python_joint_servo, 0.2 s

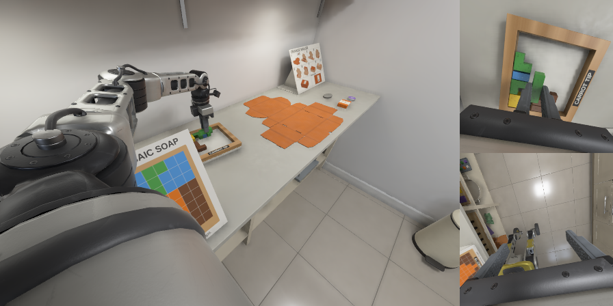R joints -17 136 40 104 -44 92 -142, 366 -255 393, 0 0 -100, 0 -100 0, 110. L joints 79 71 -92 53 -84 78 -28, 424 606 82, 1 -1 -100, -15 -99 1, 18. Torso joints 476. Base. Head 49 42. Camera 95 63 496, 49 56 -67, 75 -66 0
right.servo_j([-0.300, 2.370, 0.699, 1.811, -0.776, 1.603, -2.480])
right.gripper.move(0.110)
left.servo_j([1.383, 1.247, -1.607, 0.921, -1.470, 1.357, -0.489])
left.gripper.move(0.018)
torso.move(0.476)
base.move(0.000, 0.000, 0.000)
head.move(0.850, 0.734)

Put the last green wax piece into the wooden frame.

left.servo_j([1.361, 1.213, -1.607, 0.863, -1.459, 1.337, -0.515])
left.gripper.move(0.000)
head.move(0.849, 0.734)
